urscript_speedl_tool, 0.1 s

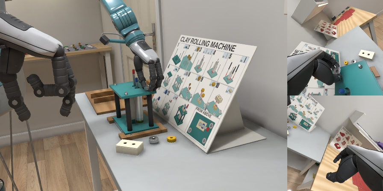R -147 130 397, 0 100 0, 100 0 7, 24, tips 15 19 125, 15 74 125, 6 43 74. L -4 245 899, -1 100 0, -70 0 72, 19, tips 15 -30 124, 24 -65 125, 6 -64 125. Base. Camera 393, -2 29 96, 100 8 0

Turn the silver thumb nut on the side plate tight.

speedl(in_tool([0.000, 0.000, 0.000, 0.00, 0.00, 0.00]), a=5) # right
rq_move(189) # right
set_thumb([0.000, 0.000, 0.000]) # right
set_index([0.000, 0.000, 0.000]) # right
set_middle([0.000, 0.000, 0.000]) # right
speedl(in_tool([0.000, 0.000, 0.000, 0.00, 0.00, 0.00]), a=5) # left
rq_move(244) # left
set_thumb([-0.004, 0.029, 0.020]) # left
set_index([0.004, -0.018, 0.009]) # left
set_middle([0.001, -0.021, 0.010]) # left
set_base([0.000, 0.000, 0.00])
